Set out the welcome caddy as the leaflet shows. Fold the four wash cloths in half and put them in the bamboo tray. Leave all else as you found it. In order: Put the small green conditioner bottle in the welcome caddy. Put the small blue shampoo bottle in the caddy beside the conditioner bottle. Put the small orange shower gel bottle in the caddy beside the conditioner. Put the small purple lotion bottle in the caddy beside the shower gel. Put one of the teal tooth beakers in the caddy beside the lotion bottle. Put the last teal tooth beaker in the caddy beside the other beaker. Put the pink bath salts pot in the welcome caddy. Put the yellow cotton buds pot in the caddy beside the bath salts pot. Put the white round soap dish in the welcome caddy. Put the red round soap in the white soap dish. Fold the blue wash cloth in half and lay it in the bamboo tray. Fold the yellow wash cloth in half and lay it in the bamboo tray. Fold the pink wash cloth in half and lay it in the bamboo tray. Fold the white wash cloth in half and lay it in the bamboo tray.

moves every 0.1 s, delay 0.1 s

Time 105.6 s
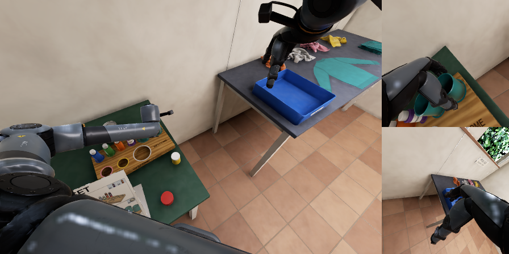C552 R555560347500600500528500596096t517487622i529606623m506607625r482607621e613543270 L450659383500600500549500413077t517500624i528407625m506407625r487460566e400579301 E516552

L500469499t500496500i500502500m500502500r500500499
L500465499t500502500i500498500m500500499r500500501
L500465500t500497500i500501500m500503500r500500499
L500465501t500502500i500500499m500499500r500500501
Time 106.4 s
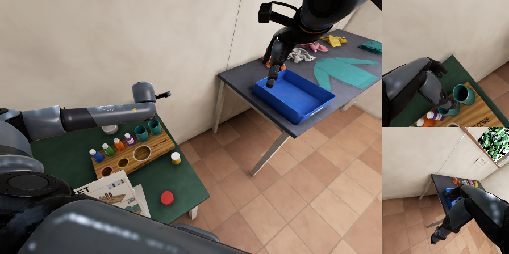C552 R555560347500600500528500596096t517487622i529606623m506607625r482607621e613543270 L450634382500600500549500413075t517499623i528407624m506408624r487460567e394568301 E516552

L500496500
hold
hold
B500500502
B500500511
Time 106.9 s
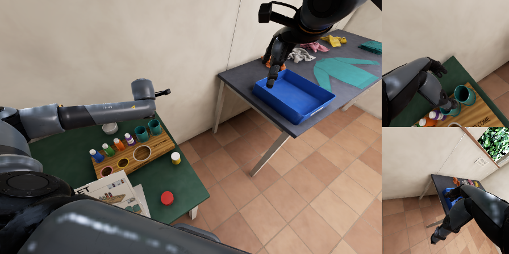C552 R555560347500600500528500596096t517487622i529606623m506607625r482607621e613543270 L450632382500600500549500413075t517499623i528407624m506407624r487460567e394567301 E516552

B500500524
R498500500 B500500539
L497501500 B500500550
B500500559
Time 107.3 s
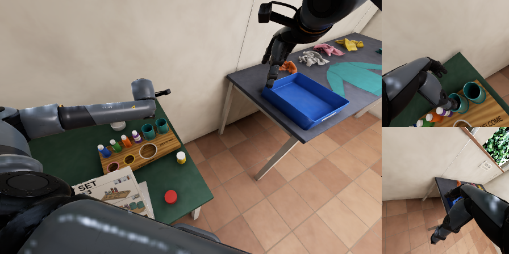C552 R555560347500600500528500596096t517487622i529606623m506607625r482607621e613543268 L449632382500600500549500413075t517499623i528407624m506407624r487460567e395567303 E516552

B500500566
R499499500 L499499499 B500500573
B500500577
B500500579
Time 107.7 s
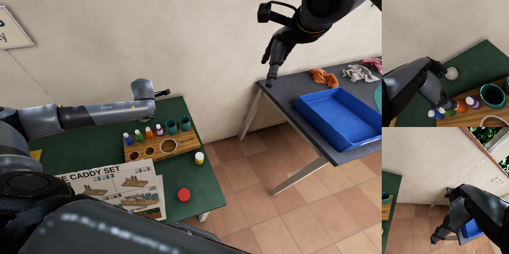C552 R555560347500600500528500596096t517487622i529606623m506607625r482607621e613542271 L449632382500600500549500413075t517499623i528407624m506407624r487460567e393566301 E516552

B500500578
B500500576
B500500571
B500500564
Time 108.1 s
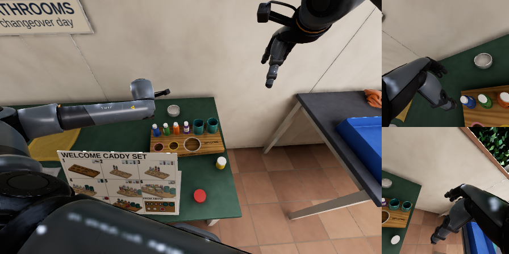C552 R555560347500600499528500596096t517487622i529606623m506607625r482607621e613542271 L449632382500600500549500413075t517499623i528407624m506407624r487460567e394566300 E516552

R501500499 B500500556
B500500546
R502500499 B500500534
L502500500 B500500521
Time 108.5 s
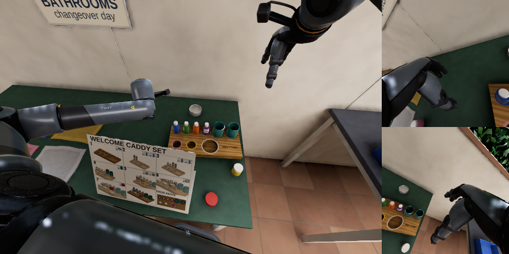C552 R555560347500600499528500596096t517487622i529606623m506607625r482607621e613542271 L449632382500600500549500413075t517499623i528407624m506407624r487460567e394566301 E516552

B500500509
R503500499 L503499500
hold
hold
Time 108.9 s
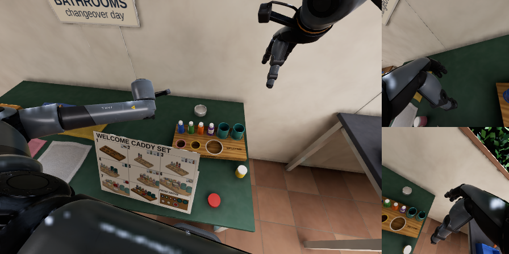C552 R555560347500600500528500596096t517487622i529606623m506607625r482607621e613542270 L450632382500600500549500413075t517499623i528407624m506407624r487460567e394567301 E516552

hold
hold
L497500500500502500500
L494499499500504500500
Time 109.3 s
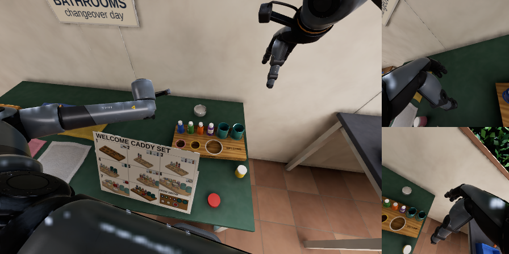C552 R555560347500600500528500596096t517487622i529606623m506607625r482607621e613542270 L450632382500600500549500413075t517499623i528407624m506407624r487460567e394567301 E516552

L492499499500505500500
L491500499500506500500
L488500499500507500500
L486499499500508500500i500501500
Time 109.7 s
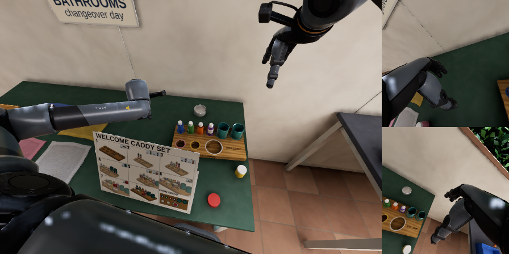C552 R555560347500600500528500596096t517487622i529606623m506607625r482607621e613542270 L446632382500600500542500409075t517499623i528407624m506407624r487460567e391564299 E516552

L485499499500509500500
L483499499500509499500
L481499499500511499500
L480499498500512500500t500499500m500501500
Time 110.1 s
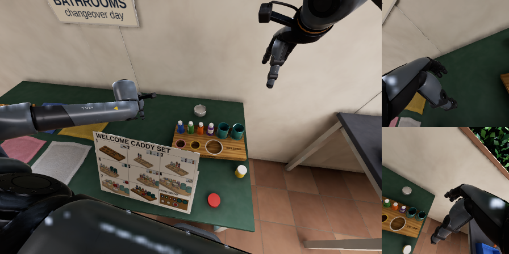C552 R555560347500600500528500596096t517487622i529606623m506607625r482607621e613542270 L439632382500600500529500404075t517499623i528408624m506407624r487460567e387558294 E516552

L478499498500513500500
L477500498500514500500
L476500498500514500500
L476499499500514499500
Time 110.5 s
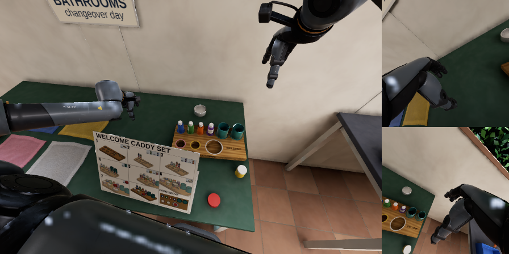C552 R555560347500600500528500596096t517487622i529606623m506607625r482607621e613542270 L430632381500600500509500400074t517498623i528408624m506408624r487460567e384550288 E516552

L476499499500514499500
L477499498500514500500
L476499498500514500500
L476499499500514500500t500499500i500501500
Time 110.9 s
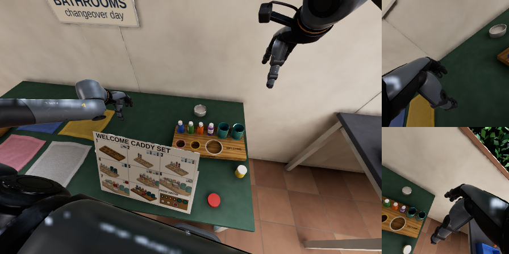C552 R555560347500600500528500596096t517487622i529606623m506607625r482607621e613542270 L418631380500600500485500401074t517498623i528408624m506408624r487460567e382541283 E516552

L476499499500514500500
L476498499500514500500
L475499499500514500500
L476499498500514500500m500501500
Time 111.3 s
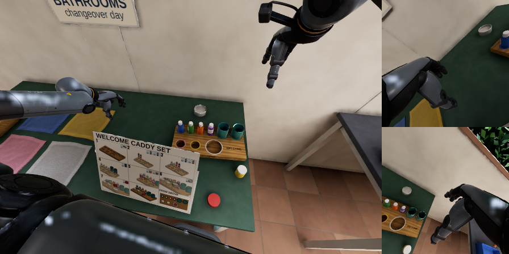C552 R555560347500600500528500596096t517487622i529606623m506607625r482607621e613542270 L407631380500600500465500406073t517498623i528409624m506408624r487460567e383537283 E516552

L478499498500514500500
L477499498499515501500
L478500498499515500500
L478500498500515500500
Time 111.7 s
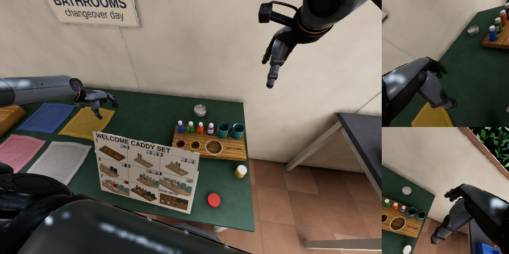C552 R555560347500600500528500596096t517487622i529606623m506607625r482607621e613542270 L398631379500600500446500416072t517498623i528409624m506409624r487460567e383538284 E516552

L479501495500515500500
L481503490500514500500
L485506483500511500500
L489510475500508500500
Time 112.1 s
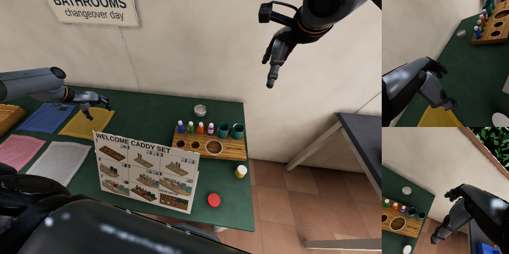C552 R555560347500600500528500596096t517487622i529606623m506607625r482607621e613542270 L390632377500600500432500427072t517498623i528409624m506409624r487460567e383541284 E516552

L492512469500506500500
L493514466500506500500
L494515466499505500500
L495514469499505500500
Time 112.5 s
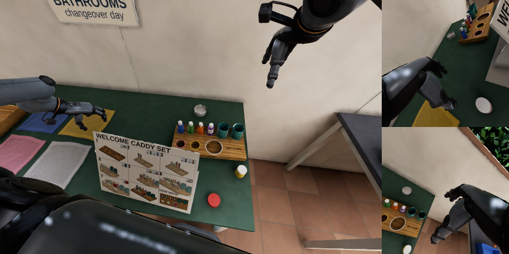C552 R555560347500600500528500596096t517487622i529606623m506607625r482607621e613542271 L386638362500600500425500434072t517498623i528409624m506409624r487460567e382537280 E516552

L496511477500504500500
L497508484500503500500
L498507487499502500500
L498508488499502500500e497505494
